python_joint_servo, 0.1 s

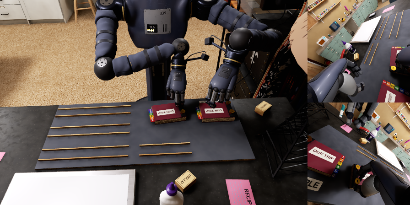R joints 69 3 -83 107 34 -113 101, 442 78 816, 0 0 -100, 98 -19 0, 13, tips 15 32 124, 24 60 125, 6 60 125, -10 41 60, -22 40 54. L joints 68 49 -52 106 73 -77 12, 560 185 921, 0 0 -100, -80 60 0, 21, tips 15 -29 124, 23 -65 125, 6 -66 125, -10 -40 66, -21 -39 59. Torso joints 571. Base. Camera 1180 -25 1491, -74 -1 -68, 2 100 -4
right.servo_j([1.196, 0.045, -1.442, 1.875, 0.593, -1.967, 1.761])
right.gripper.move(0.013)
right.move_thumb(0.015, 0.032, 0.124)
right.move_index(0.024, 0.060, 0.125)
right.move_middle(0.006, 0.060, 0.125)
right.move_ring(-0.010, 0.041, 0.060)
right.move_little(-0.022, 0.040, 0.054)
left.servo_j([1.181, 0.864, -0.913, 1.847, 1.273, -1.338, 0.213])
left.gripper.move(0.021)
left.move_thumb(0.015, -0.029, 0.124)
left.move_index(0.023, -0.065, 0.125)
left.move_middle(0.006, -0.066, 0.125)
left.move_ring(-0.010, -0.040, 0.066)
left.move_little(-0.021, -0.039, 0.059)
torso.move(0.571)
base.move(0.000, 0.000, 0.000)

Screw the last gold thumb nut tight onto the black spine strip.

right.servo_j([1.195, 0.045, -1.443, 1.874, 0.593, -1.966, 1.759])
right.gripper.move(0.019)
right.move_thumb(0.015, 0.028, 0.124)
right.move_index(0.024, 0.064, 0.125)
right.move_middle(0.006, 0.064, 0.125)
right.move_ring(-0.010, 0.041, 0.061)
right.move_little(-0.021, 0.040, 0.055)
left.gripper.move(0.010)
left.move_thumb(0.016, -0.040, 0.122)
left.move_index(0.022, -0.060, 0.124)
left.move_middle(0.006, -0.061, 0.124)
left.move_ring(-0.010, -0.040, 0.063)
left.move_little(-0.021, -0.039, 0.056)
